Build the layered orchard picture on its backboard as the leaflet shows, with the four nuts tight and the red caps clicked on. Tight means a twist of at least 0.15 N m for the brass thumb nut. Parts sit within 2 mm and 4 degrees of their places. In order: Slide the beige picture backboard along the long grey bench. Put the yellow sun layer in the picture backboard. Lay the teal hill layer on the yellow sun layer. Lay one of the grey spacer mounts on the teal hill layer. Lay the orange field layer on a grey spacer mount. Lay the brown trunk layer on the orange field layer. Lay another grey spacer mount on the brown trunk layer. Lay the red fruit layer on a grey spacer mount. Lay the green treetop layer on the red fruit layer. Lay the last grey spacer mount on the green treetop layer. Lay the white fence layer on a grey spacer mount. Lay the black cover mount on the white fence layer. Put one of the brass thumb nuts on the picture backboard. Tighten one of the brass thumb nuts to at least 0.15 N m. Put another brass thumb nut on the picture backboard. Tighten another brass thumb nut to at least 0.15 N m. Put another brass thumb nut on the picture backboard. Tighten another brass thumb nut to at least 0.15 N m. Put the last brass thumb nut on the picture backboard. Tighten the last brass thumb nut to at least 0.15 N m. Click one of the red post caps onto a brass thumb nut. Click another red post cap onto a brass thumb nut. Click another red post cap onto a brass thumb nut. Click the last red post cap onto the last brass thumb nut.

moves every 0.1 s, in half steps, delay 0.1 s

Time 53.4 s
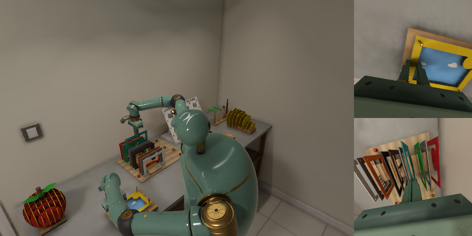C527 R424682567498600503430497571000e497618556 L417731441499600499572501570028e455667379

R504398489
R509422465492500490500
R513454437482500480500 L500494500
R515484419477502475500 L498474500
R517504412475502474500 L500446502
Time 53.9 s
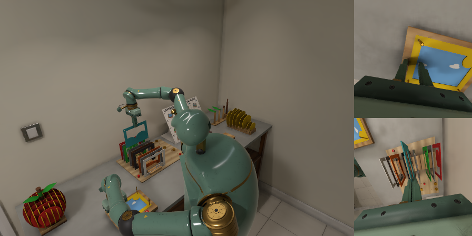C527 R427664554510599492431513571000e493607549 L417729441499600500572501570028e454666379

R519512408475502474500 L504420503
R519514408473502472500 L506404509504500503500
R519512408473502472500 L517404526512500509500
R519512408473502472500 L525408544521500515500
R519512410473502472500 L530412553525500517500
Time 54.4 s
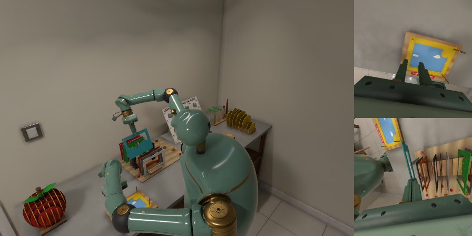C527 R432667529534589469440546565000e484608546 L420705446492599509572500570028e452653374

R517510410473504474500 L531414558527500518500
R517510410473504474500 L532414560527500518500
R517510412473504474500 L533412558526500520500
R517508412475502472500 L533414556526500520500e501478504
R516508413475502474500 L530420551527500518500
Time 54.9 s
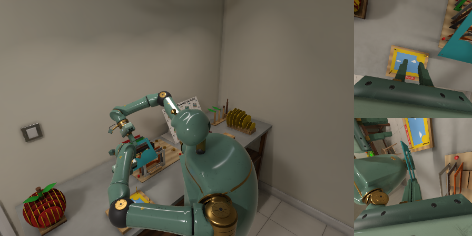C527 R436670504554567449456574551000e474612543 L429681462474591532572496569028e451644374

R512506431480504479500 L522438539520500512500
R507504455485504485500 L515460526512500509500
R505502475491502492500 L509480514507500506500
L503492505
R503500496
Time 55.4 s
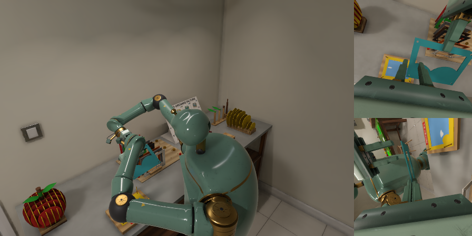C527 R438671493561554442467584543000e470615541 L432671469467584542572494569028e452641375

hold
R500500500
hold
R502500500498500500500
hold
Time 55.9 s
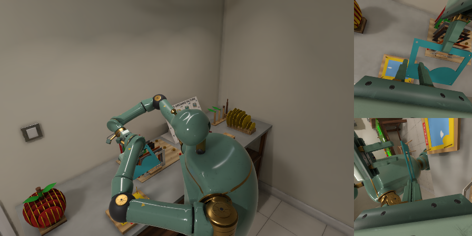C527 R438671493560554441467584543000e470615542 L432671469467584542572494569028e452641375

hold
R500498500 L495510505
L489522512502502500500
L489526514
L489522512
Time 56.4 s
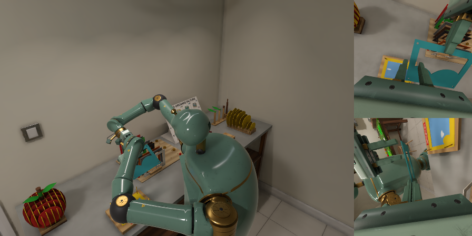C527 R438671493560553441467584542000e470615542 L430675471467584543573493568028e452645377

L492518511500500502500
L496514507
L499508504
hold
hold
